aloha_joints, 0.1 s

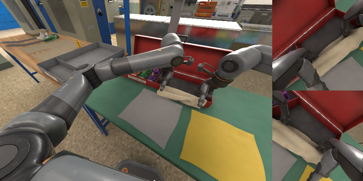R joints 87 86 -80 106 -86 80 -124, 489 -219 51, -41 12 -91, 87 -26 -42, 96, tips 16 -13 122, 29 102 125, 6 107 125, -13 40 67. L joints 77 32 -56 98 74 -99 61, 533 -41 65, -42 11 -90, -87 25 43, 96, tips 17 13 122, 29 -106 123, 6 -107 125, -13 -40 67. Torso joints 462. Base. Head 14 46. Camera 128 20 418, 68 17 -72, 25 -97 0
[1.346, 0.565, -0.974, 1.718, 1.297, -1.730, 1.057, 1.00, 0.017, 0.013, 0.122, 0.029, -0.106, 0.123, 0.006, -0.107, 0.125, -0.013, -0.040, 0.067, 1.511, 1.497, -1.396, 1.855, -1.496, 1.390, -2.164, 1.00, 0.016, -0.013, 0.122, 0.029, 0.102, 0.125, 0.006, 0.107, 0.125, -0.013, 0.040, 0.067, 0.462, 0.000, 0.000, 0.000, 0.249, 0.798]

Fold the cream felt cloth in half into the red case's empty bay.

[1.330, 0.569, -0.983, 1.733, 1.287, -1.722, 1.064, 1.00, 0.017, 0.013, 0.122, 0.029, -0.106, 0.123, 0.006, -0.107, 0.125, -0.013, -0.040, 0.067, 1.511, 1.496, -1.397, 1.855, -1.496, 1.390, -2.164, 1.00, 0.016, -0.013, 0.122, 0.030, 0.106, 0.123, 0.006, 0.107, 0.125, -0.013, 0.040, 0.067, 0.462, 0.000, 0.000, 0.001, 0.249, 0.798]
